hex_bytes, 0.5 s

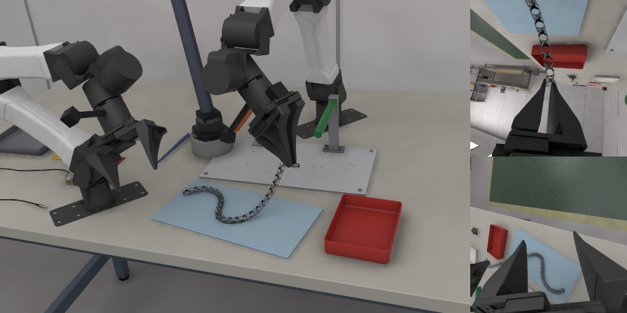R -216 458 795, 40 74 -54, -90 43 -8, 75. L 52 491 858, 52 66 -54, 72 0 69, 9. Camera 1464, -5 48 87, 100 9 0

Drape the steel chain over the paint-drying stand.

8008008008008008000007918416F5809808844F08
